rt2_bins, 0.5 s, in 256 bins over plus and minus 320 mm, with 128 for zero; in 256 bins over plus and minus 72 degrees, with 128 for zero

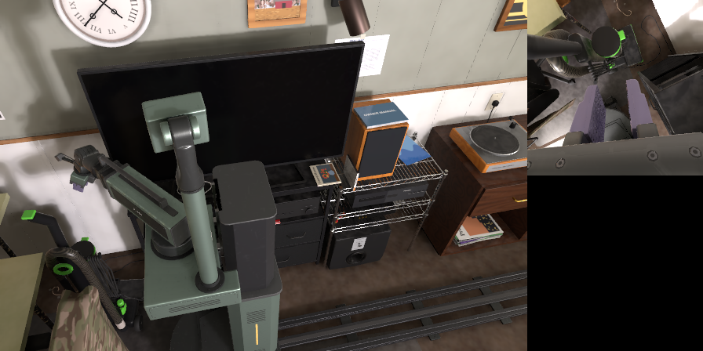R 414 -378 1046, 42 -14 -90, -33 -94 0, 26. Base. Camera -87 775 2133, -14 -69 -71, -98 20 0

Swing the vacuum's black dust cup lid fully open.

0 128 128 108 128 128 128 184 128 128 128
